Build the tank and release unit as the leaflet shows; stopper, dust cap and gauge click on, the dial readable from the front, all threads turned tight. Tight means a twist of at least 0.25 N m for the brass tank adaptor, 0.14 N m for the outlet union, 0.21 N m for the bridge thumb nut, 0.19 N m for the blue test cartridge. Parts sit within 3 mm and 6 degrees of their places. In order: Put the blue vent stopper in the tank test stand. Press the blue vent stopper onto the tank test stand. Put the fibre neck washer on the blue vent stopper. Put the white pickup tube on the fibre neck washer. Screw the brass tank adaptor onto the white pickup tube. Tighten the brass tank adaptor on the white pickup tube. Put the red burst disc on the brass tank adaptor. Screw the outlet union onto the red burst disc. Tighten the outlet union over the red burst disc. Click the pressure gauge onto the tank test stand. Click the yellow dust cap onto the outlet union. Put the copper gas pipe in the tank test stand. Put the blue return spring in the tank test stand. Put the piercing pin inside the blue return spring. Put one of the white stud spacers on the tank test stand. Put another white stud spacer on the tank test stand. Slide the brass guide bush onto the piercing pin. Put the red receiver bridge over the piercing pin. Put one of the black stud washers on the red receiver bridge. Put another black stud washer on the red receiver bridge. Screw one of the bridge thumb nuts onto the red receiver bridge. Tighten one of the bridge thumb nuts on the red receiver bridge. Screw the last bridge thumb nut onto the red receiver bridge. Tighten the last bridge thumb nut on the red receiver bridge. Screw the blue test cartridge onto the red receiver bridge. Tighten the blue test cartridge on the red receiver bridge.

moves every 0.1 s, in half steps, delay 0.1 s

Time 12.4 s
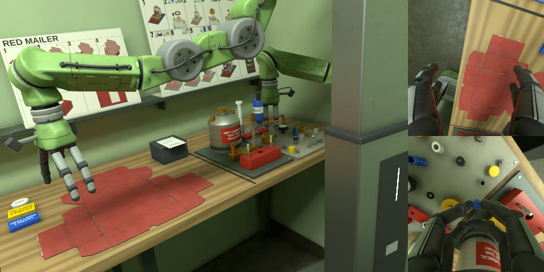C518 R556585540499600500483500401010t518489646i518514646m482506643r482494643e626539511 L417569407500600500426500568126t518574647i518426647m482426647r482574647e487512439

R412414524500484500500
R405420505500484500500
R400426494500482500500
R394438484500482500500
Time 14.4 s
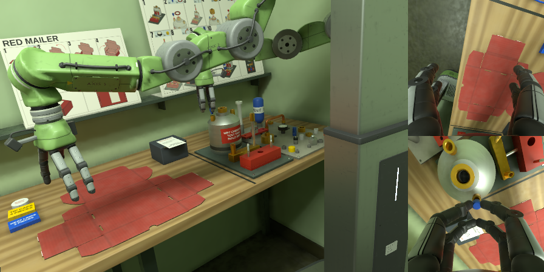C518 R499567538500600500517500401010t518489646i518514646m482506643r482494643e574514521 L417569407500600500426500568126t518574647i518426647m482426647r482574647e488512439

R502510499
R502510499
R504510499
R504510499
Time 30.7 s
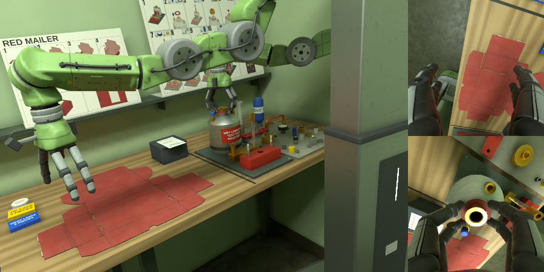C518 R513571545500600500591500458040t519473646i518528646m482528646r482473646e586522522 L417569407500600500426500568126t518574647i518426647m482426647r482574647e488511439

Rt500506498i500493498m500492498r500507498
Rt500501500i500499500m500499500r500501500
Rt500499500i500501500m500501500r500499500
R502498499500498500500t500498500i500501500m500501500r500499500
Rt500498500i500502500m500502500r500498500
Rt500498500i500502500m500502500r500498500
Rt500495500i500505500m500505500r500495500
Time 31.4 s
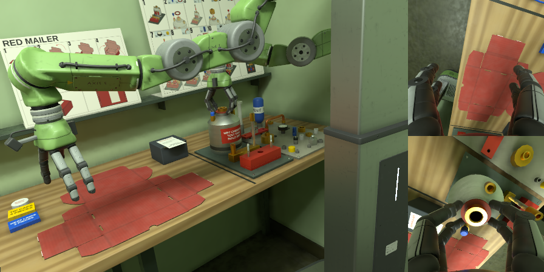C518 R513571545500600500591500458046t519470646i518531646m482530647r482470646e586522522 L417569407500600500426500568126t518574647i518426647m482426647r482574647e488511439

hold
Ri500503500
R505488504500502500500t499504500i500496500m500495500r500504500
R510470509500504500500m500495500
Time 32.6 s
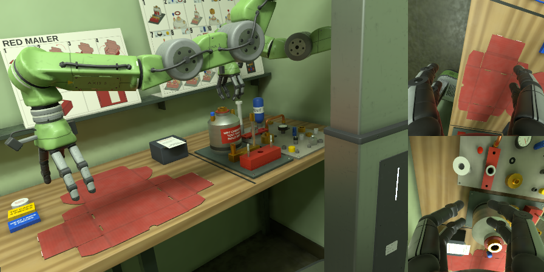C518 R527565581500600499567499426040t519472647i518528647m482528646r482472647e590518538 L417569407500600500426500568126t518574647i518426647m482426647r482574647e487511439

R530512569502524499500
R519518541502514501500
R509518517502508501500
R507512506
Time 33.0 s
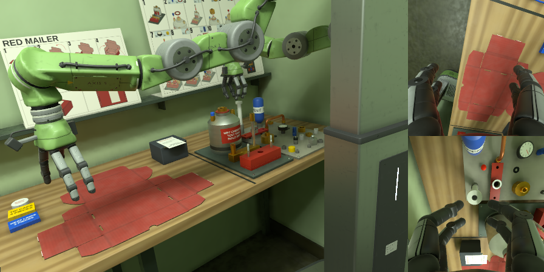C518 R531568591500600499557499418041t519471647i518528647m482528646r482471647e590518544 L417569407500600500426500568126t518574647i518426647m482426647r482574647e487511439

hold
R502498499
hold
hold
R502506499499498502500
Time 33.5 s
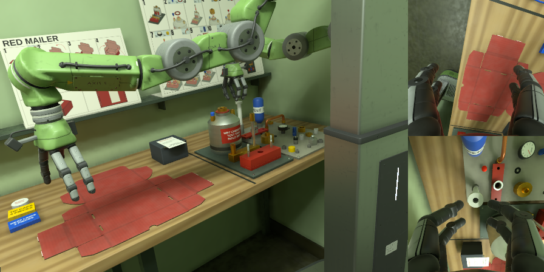C518 R531569591500600500557500418041t519471647i518529647m482528646r482471647e590519543 L417569407500600500426500568126t518574647i518426647m482426647r482574647e487511439

R503516497
R503524497
R502524499
R502518499
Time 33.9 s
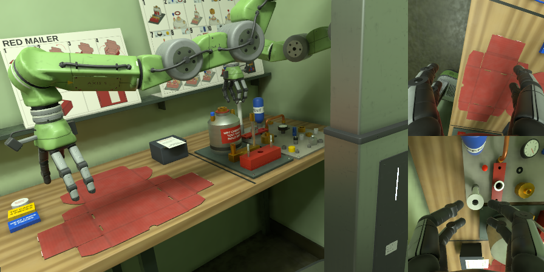C518 R531573591500600500557500418041t519471647i518529647m482528646r482471647e591521543 L417569407500600500426500568126t518574647i518426647m482426647r482574647e487511439

R502510499
hold
R502500499
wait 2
Rt500503500i500497500m500498500r500503500
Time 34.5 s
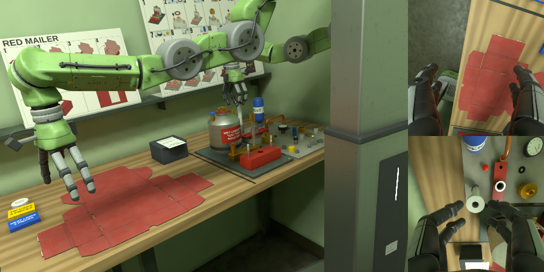C518 R531575591500600500557500418041t519471647i518529647m482528646r482471647e591521543 L417569407500600500426500568126t518574647i518426647m482426647r482574647e487511439

R504498499500498500500t500509500i500491500m500492500r500508500
Rt500507500i500494500m500494500r500506500
Rt500505498i500493498m500493498r500507498
Rt500509497i500486495m500487496r500513496
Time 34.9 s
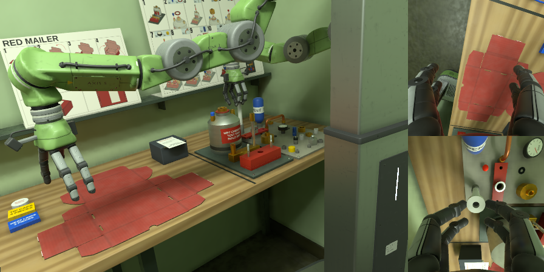C518 R531575591500600500558500419030t519478647i518523647m482522646r482478646e591521543 L417569407500600500426500568126t518574647i518426647m482426647r482574647e487511439

R502500499500498500500t500514495i500479492m500481493r500519493
Ri500481493m500486495
Rt500515495i500479493m500491497r500510497
R502498499499498502500t500511497i500485496m500501502r500499502
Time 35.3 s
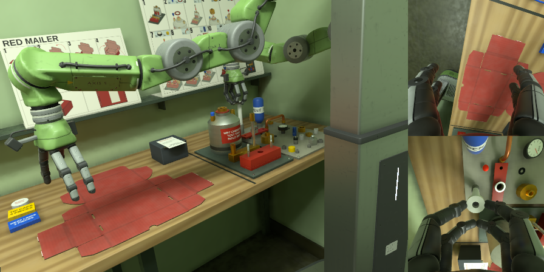C518 R531575591500600500559500419026t519479646i518521646m482507641r482494641e591521543 L417569407500600500426500568126t518574647i518426647m482426647r482574647e487511439

R502494499t500507498i500491498m500506503r500493503
R502476499r500494502
R502452499i500490497
R500426494i500489497
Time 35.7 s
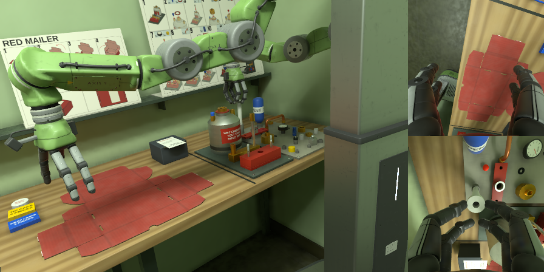C518 R531570591499600499560500420027t519479646i518522647m482512644r482488644e591520543 L417569407500600500426500568126t518574647i518426647m482426647r482574647e487511439

R496410484
R484408456t500508497i500487496m500498499r500502499
R471414427501500498500t500510497i500485495m500496499r500504499
R462422408501502498500t500511496i500483494m500494498r500506498e478446460 Le498500499
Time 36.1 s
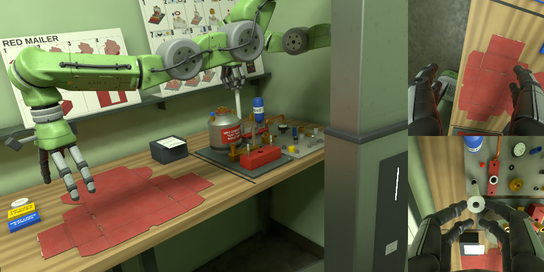C518 R527553583499600500559501420027t519479646i518522647m482511643r482490643e589512540 L417569407500600500426500568126t518574647i518426647m482426647r482574647e487511439

R460424403t500512496i500481494m500494498r500506498
R460424403t500514495i500479492m500494497r500506497
R461428405498502499500i500479492m500495498r500505498
R461426405
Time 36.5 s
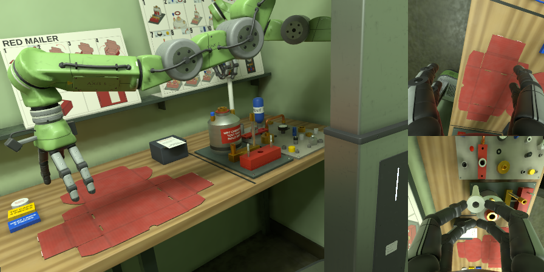C518 R519538564499600501558501419026t519479646i518521646m482507642r482494642e585501532 L417569407500600500426500568126t518574647i518426647m482426647r482574647e487511439

R463430406
R465442413498502499500t500513495i500481493m500498499r500502499
R471462427t500509497i500487496m500503501r500497501
R483490451t500507498i500489497m500505502r500495502
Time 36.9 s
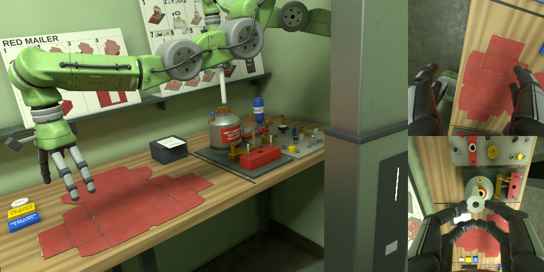C518 R511526546500600500557500418027t519479646i518521646m482507642r482493642e580492524 L417569407500600500426500568126t518574647i518426647m482426647r482574647e488511439

R493510473i500490497m500506502r500494502
R501514490m500504501
hold
hold
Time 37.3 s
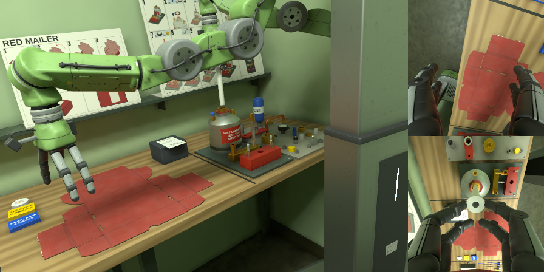C518 R510528543500600500557500418027t519479647i518522647m482513644r482488644e580494523 L417569407500600500426500568126t518574647i518426647m482426647r482574647e488511439

hold
hold
R501498498
R501500498499500502500
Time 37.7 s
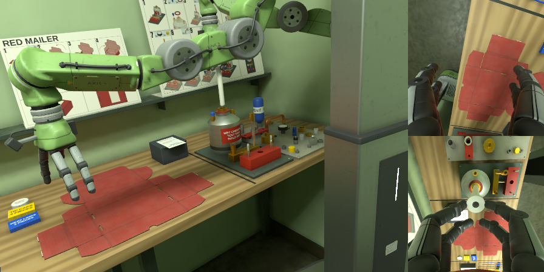C518 R510528543500600500557500418027t519479647i518522647m482513644r482487644e579494523 L417569407500600500426500568126t518574647i518426647m482426647r482574647e488511439

R502504499
R504508499e499504498
R504510499e499502498
R502510499e497504497
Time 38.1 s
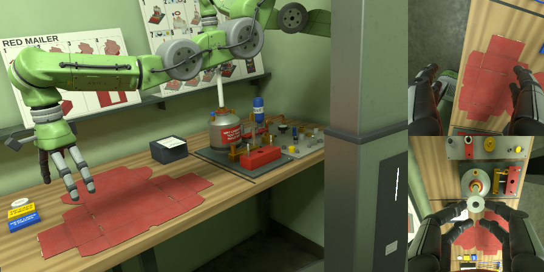C518 R510530543499600499557500418027t519479647i518522647m482513644r482487644e580495523 L417569407500600500426500568126t518574647i518426647m482426647r482574647e488511439

R503512497e497508497
R502510499e499506498
R504506499e499502498
R504502499e496500499
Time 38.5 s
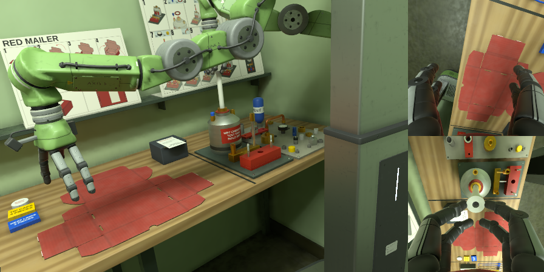C518 R509532543499600499557500418027t519479647i518522647m482513644r482487644e580496523 L417569407500600500426500568126t518574647i518426647m482426647r482574647e488511439

Re496500499
hold
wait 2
R504524499e501510498
R504550499e506522495
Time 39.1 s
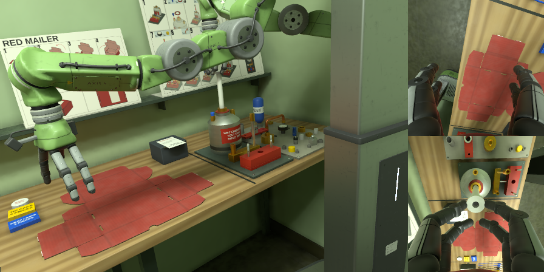C518 R509534543499600499557500418027t519479647i518522647m482513644r482487644e581497523 L417569407500600500426500568126t518574647i518426647m482426647r482574647e488511439

R504566499e509530496
R502564499i500489497m500499500r500501500
R502562499i500490497
R502562499
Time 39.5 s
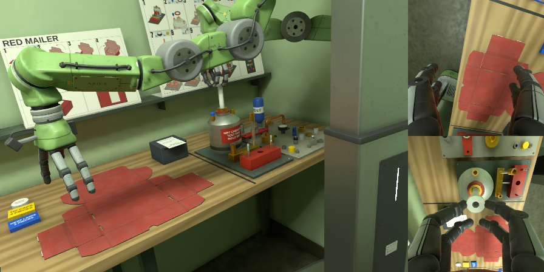C518 R509547543499600499557500418027t519479647i518522647m482512644r482488644e582504522 L417569407500600500426500568126t518574647i518426647m482426647r482574647e488511439

R504562499
R504564499m500501500
R504558499
R502548499i500489497m500499500
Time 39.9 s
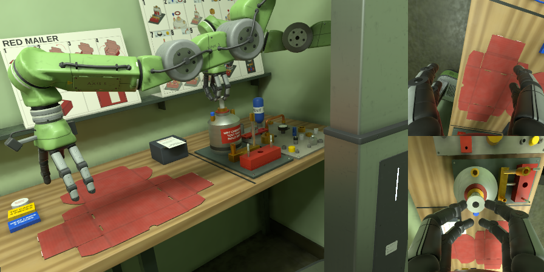C518 R509560543499600499557500418027t519479647i518522647m482513644r482488644e583512522 L417569407500600500426500568126t518574647i518426647m482426647r482574647e488511439

R502532499t500509497i500487496m500497499r500503499
R502520499t500507498i500490497m500500501r500499500
R504508499m500501500r500499500
hold
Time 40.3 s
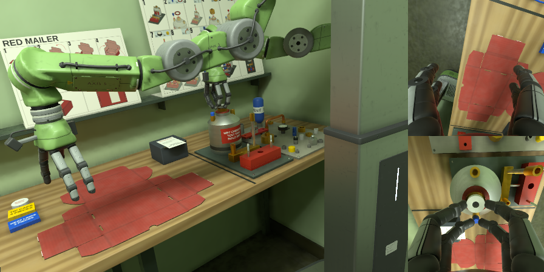C518 R509566543499600499557500418027t519479647i518522647m482512644r482488644e584515522 L417569407500600500426500568126t518574647i518426647m482426647r482574647e488511439

hold
R502498499
Rt500506498i500492498
Rt500502499i500497499
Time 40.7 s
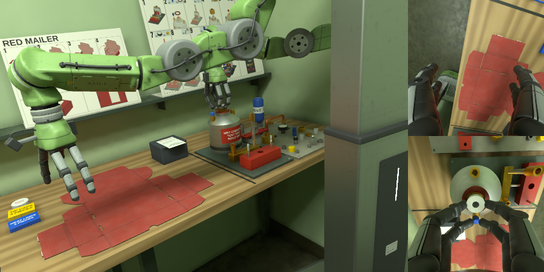C518 R509566543499600499557500418028t519478647i518522647m482512644r482488644e584515522 L417569407500600500426500568126t518574647i518426647m482426647r482574647e488511439

Rt500499500i500501500
R502498499500498500500t500499500i500501500m500501500r500498500
Rt500498500i500502500m500503500r500497500
Rt500498500i500502500m500503500r500497500
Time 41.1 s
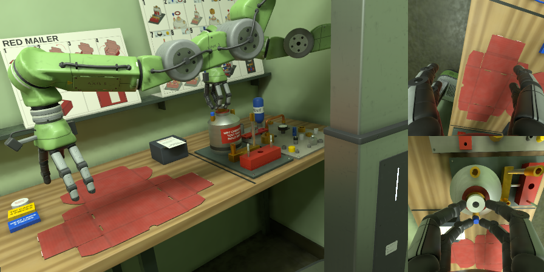C518 R509566543499600499558500419032t519476647i518524647m482513644r482486644e584515522 L417569407500600500426500568126t518574647i518426647m482426647r482574647e488511439

R504498499500498500500t500495500i500505500m500509501r500492501
Rt500490500i500510500m500516502r500484502
R504494499t500487500i500513500m500520503r500480503
R512480503t500491500i500509500r500484502
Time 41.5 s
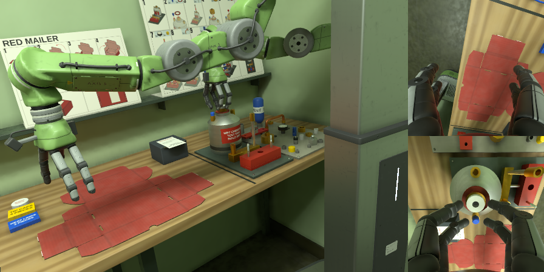C518 R510565543499600499559500419051t519466647i518533647m482528646r482472646e584514522 L417569407500600500426500568126t518574647i518426647m482426647r482574647e488511439

R524466509502502501500m500509501
R554474522502504501500r500496500
R582494534500506500500m500502500r500498500
R605522539499506498500
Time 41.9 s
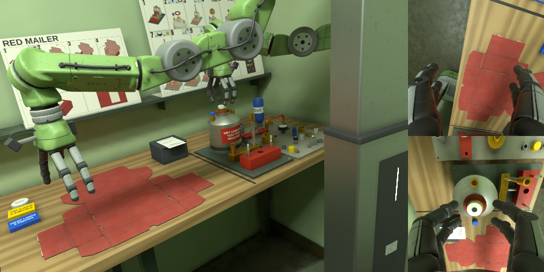C518 R519561547498600500557501418059t519462647i518537647m482537647r482463647e592515522 L417569407500600500426500568126t518574647i518426647m482426647r482574647e488511439

R612544537501506498500m500501500
R611568528501502498500
R605584518
R599592510501496496500
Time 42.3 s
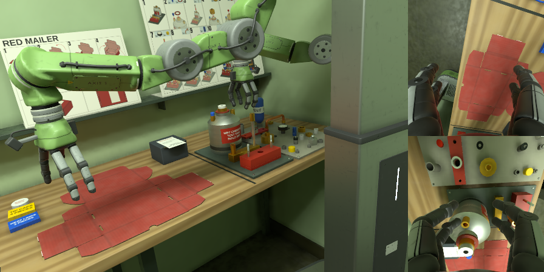C518 R541574554498600500555501416060t519462647i518537647m482538647r482463647e610525520 L417569407500600500426500568126t518574647i518426647m482426647r482574647e487511439

R592592506
R577586506501496498500
R559574505
R536558504
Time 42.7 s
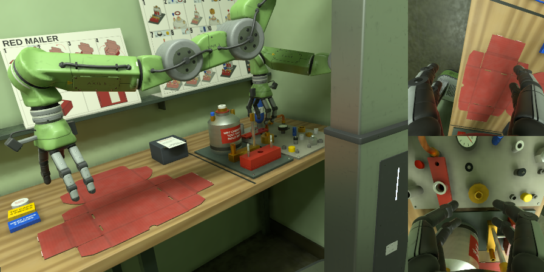C518 R556591555500600500557500418060t519462647i518537647m482538647r482463647e622533515 L417569407500600500426500568126t518574647i518426647m482426647r482574647e487511439

R518544503
R506524502
hold
hold
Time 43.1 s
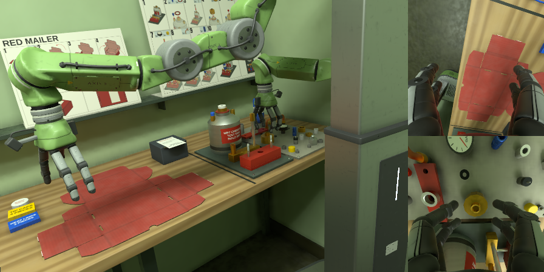C518 R558597556500600500557500418060t519462647i518537647m482538647r482463647e624536514 L417569407500600500426500568126t518574647i518426647m482426647r482574647e487511439

hold
R502514499
R502530499
R502542499
R501542498
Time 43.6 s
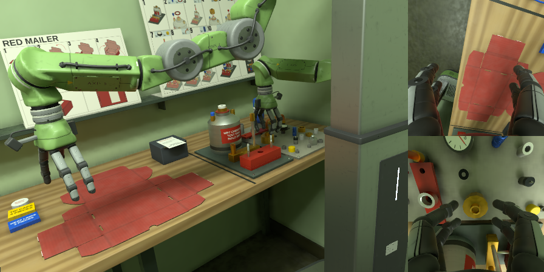C518 R558601556500600500557500418060t519462647i518537647m482538647r482463647e623537514 L417569407500600500426500568126t518574647i518426647m482426647r482574647e487511439

R502534499
R502520501
R502510501
hold
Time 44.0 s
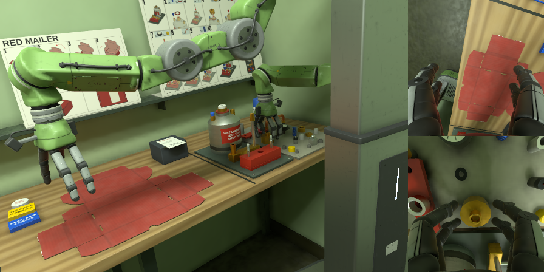C518 R558607556500600500557500418060t519462647i518537647m482538647r482463647e623539515 L417569407500600500426500568126t518574647i518426647m482426647r482574647e487511439

hold
R502498499
Rt500503500i500497500m500497500r500503500
Rt500509500i500491500m500491500r500509500
R502500501500498500500t500506500i500496500m500495500r500504500
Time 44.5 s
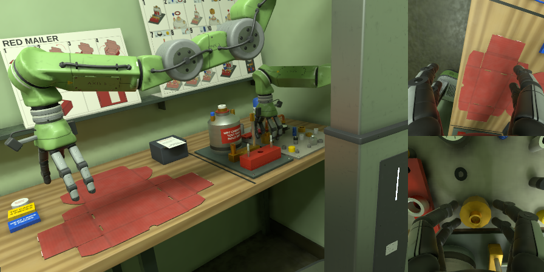C518 R558607555500600500557500418056t519464647i518536647m482536647r482464647e623539514 L417569407500600500426500568126t518574647i518426647m482426647r482574647e487511439

Rt500510498i500485497m500485497r500515497
R502500499500498500500t500503500i500497500m500498500r500502500
Rt499500500m500496500r500504500
R502498499500498500500t500513497i500483496m500484496r500517496
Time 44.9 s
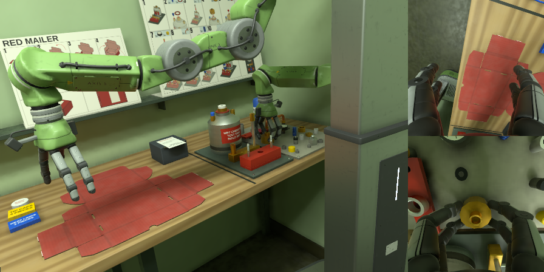C518 R558608555500600500558500419043t519470647i518529647m482528646r482471646e623539514 L417569407500600500426500568126t518574647i518426647m482426647r482574647e487511439

Rt500525491i500466486m500468487r500533487e500494500
Rt500530487i500460480m500461481r500540480
Rt500526490i500465484m500465485r500535485
R502494501500498500500t499522492i500468487m500469488r500531488
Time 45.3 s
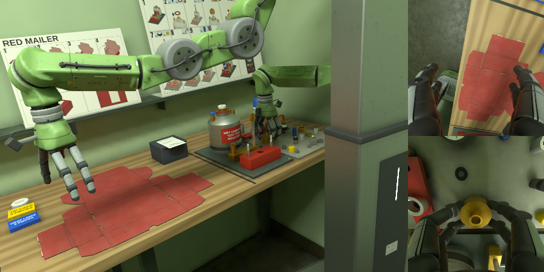C518 R558608555500600500559500419037t519473646i518526646m482526646r482474646e623538514 L417569407500600500426500568126t518574647i518426647m482426647r482574647e487511439

R500476500500494500500t499520493i500470488m500471489r500528489
R494450498499486502500t499519494i500472489m500473490r500527490
R481426494501466502500i500473490m500474491r500526491
R467410492500442500500t499518494i500474490r500525491
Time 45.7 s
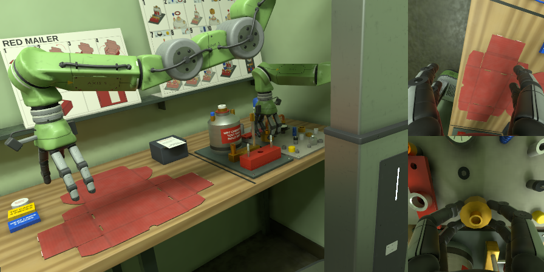C518 R557602555500600500564500424038t519473646i518526646m482526646r482474646e623536515 L417569407500600500426500568126t518574647i518426647m482426647r482574647e487511439

R457402491501422498500m500475491
R451400490500412500500t500517494i500475491m500476491r500524491
R445404488500406500500
R445408488500404500500
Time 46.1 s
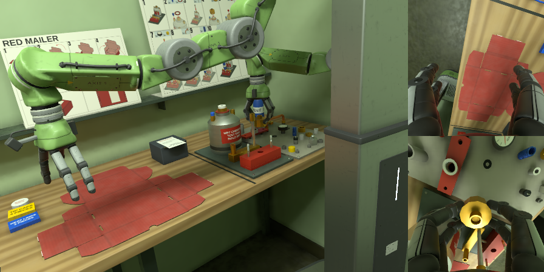C518 R548583553500600500595500469038t519473646i518526646m482526646r482474646e615526517 L417569407500600500426500568126t518574647i518426647m482426647r482574647e487511439

R443416488500404500500
R440420484500404500500
R436428485500406500500
R432436484500406500500
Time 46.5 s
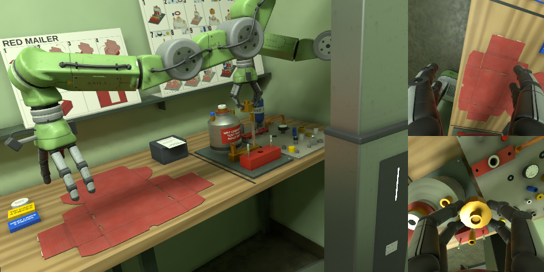C518 R535566551500600501593500536038t519473646i518526646m482526646r482474646e604515520 L417569407500600500426500568126t518574647i518426647m482426647r482574647e487511439

R428448483499406502500
R426458482499408502500
R434472483499418502500
R448484485499434502500
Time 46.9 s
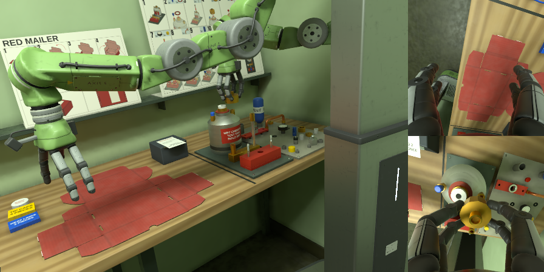C518 R520557547501600500552500585038t519473646i518526646m482526646r482474646e591505522 L417569407500600500426500568126t518574647i518426647m482426647r482574647e488511439

R468502489499456502500
R485516495499476502500
R499516498
hold
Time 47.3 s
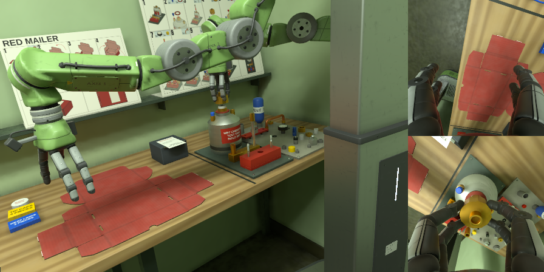C518 R513559546501600500526500597038t519473646i518526646m482526646r482474646e587504522 L417569407500600500426500568126t518574647i518426647m482426647r482574647e488511439

hold
hold
hold
R504498501
R506498502
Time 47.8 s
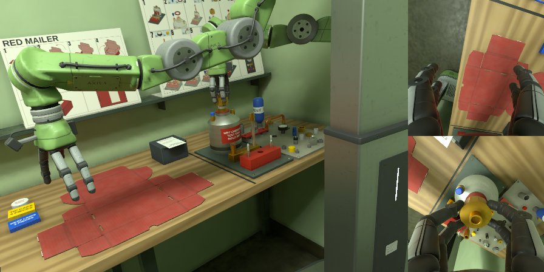C518 R513559545500600500527500596038t519473646i518526646m482526646r482474646e587504522 L417569407500600500426500568126t518574647i518426647m482426647r482574647e488511439

R506502500
R504506499
R504508499
R502508499e498500499
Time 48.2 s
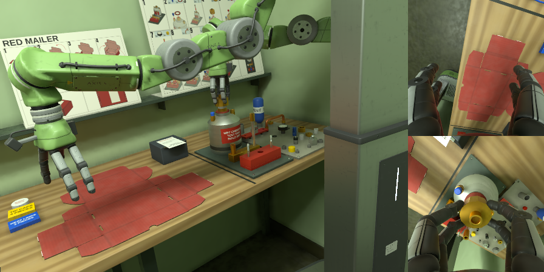C518 R514561546500600500527500596038t519473646i518526646m482526646r482474646e587505522 L417569407500600500426500568126t518574647i518426647m482426647r482574647e488511439

R502508499e498500499
R502508499e498502499
R504508499e498504499
R504508499e498502499
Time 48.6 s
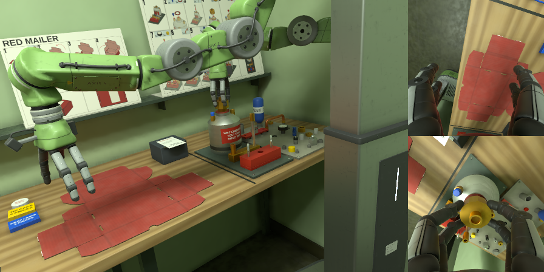C518 R514563546500600500527500596038t519473646i518526646m482526646r482474646e588506522 L417569407500600500426500568126t518574647i518426647m482426647r482574647e488511439

R504508499
hold
Ri501475491m501476492r501525491
Rt499518494i501474490m501475491r501525490
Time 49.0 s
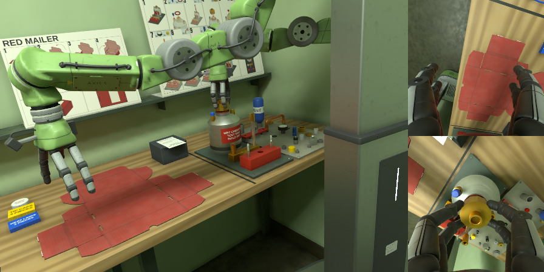C518 R514564546500600500527500596038t519473646i518526646m482526646r482474646e588506522 L417569407500600500426500568126t518574647i518426647m482426647r482574647e488511439

Ri501474490m501475491r501525491
R502500499500512500500
R503500497500554500500
R503500497500592500500i501474491m501475491r501525491
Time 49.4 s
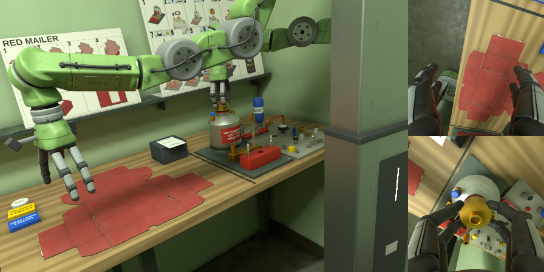C518 R514564546500600500541500591038t519473646i518526646m482526646r482474646e587507522 L417569407500600500426500568126t518574647i518426647m482426647r482574647e488511439

R503500497500612500500i501474490m501475491r501525490
R503500497500616500500i501474490m501475491r501525491
R503500497500616500500i501474490m501475491r501525491
R503500497500614500500i501474490m501475491r501525491
